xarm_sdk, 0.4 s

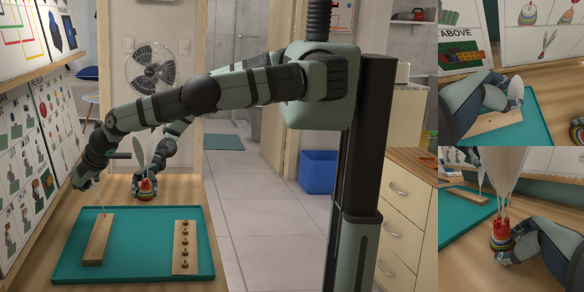R 542 -115 813, -20 69 -70, 96 28 -1, 31, tips 12 9 104, 12 68 105, 5 36 63, -8 34 55. L 656 95 928, -13 -75 -65, -88 -22 42, 17, tips 12 -24 105, 20 -54 106, 5 -54 106, -8 -34 55. Base. Camera 325 1257 1364, -1 -96 -27, -100 0 4
right.set_servo_cartesian([542.4, -114.9, 813.0, -179.5, -45.6, 105.7])
right.set_gripper_position(324)
right.move_thumb(12.3, 8.9, 104.3)
right.move_index(12.4, 68.2, 105.3)
right.move_middle(5.4, 36.3, 62.8)
right.move_ring(-8.3, 34.1, 55.5)
left.set_servo_cartesian([656.4, 94.7, 928.4, 146.9, -39.4, -53.7])
left.set_gripper_position(182)
left.move_thumb(12.3, -24.2, 104.9)
left.move_index(20.3, -53.8, 105.7)
left.move_middle(4.9, -54.3, 105.7)
left.move_ring(-8.2, -33.9, 55.1)
base.move(0.0, 0.0, 0.0)

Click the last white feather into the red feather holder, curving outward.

right.set_servo_cartesian([542.1, -115.8, 812.8, -179.5, -45.5, 105.7])
right.set_gripper_position(146)
right.move_thumb(13.5, 21.1, 103.3)
right.move_index(13.6, 56.2, 104.3)
right.move_middle(5.4, 36.4, 58.6)
right.move_ring(-8.3, 34.1, 52.5)
left.set_servo_cartesian([656.5, 94.8, 928.5, 146.9, -39.4, -53.7])
left.set_gripper_position(0)
left.move_thumb(12.3, -34.9, 104.0)
left.move_index(20.4, -42.6, 104.8)
left.move_middle(4.9, -44.1, 104.8)
left.move_ring(-8.2, -34.1, 54.4)
